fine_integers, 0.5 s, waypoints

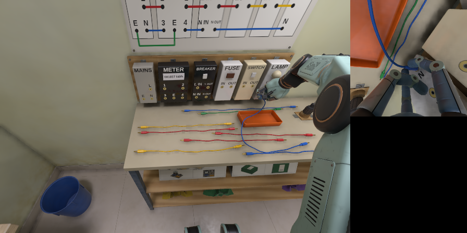R 631 -285 77, 46 0 -89, 89 0 46, 20, tips 0 27 99, 13 -1 140, -13 -2 140. Base. Camera 75 205 535, 70 -4 -72, -6 -100 0
63072,-28523,7702,19586,19567,4778,1956,0,2731,9938,1271,-118,13971,-1316,-163,13988,0,0,0

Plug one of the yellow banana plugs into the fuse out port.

63133,-28536,7591,19588,19574,4771,2682,0,2815,10159,1683,742,14419,-1617,844,14507,6,20,2
